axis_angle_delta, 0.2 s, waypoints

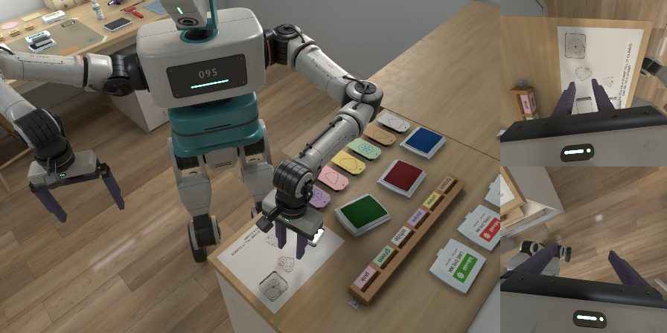R 374 -346 166, 0 0 -100, 0 -100 0, 128. L 537 107 54, 0 0 -100, -76 -66 0, 41. Base. Camera 972 -34 834, -68 10 -73, 22 97 -8

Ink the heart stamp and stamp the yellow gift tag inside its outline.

right position: 0.0 0.0 0.0
left position: -0.6 0.9 0.0; gripper: 4.6
base: 0.0 0.0 0.0
